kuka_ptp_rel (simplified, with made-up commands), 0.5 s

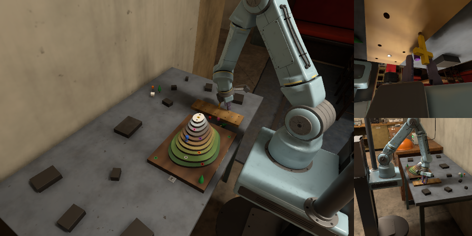R joints 20 37 -2 133 -52 29 -30, 358 -178 839, -24 -24 -94, 71 -71 0, 22. Torso joints 521. Base. Camera 165 674 1445, 37 -67 -64, -85 -52 5

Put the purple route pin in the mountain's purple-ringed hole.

PTP_REL {A1 0.01, A2 0.10, A3 0.00, A4 -0.06, A5 -0.01, A6 -0.01, A7 -0.02}
GRIP(1.3)
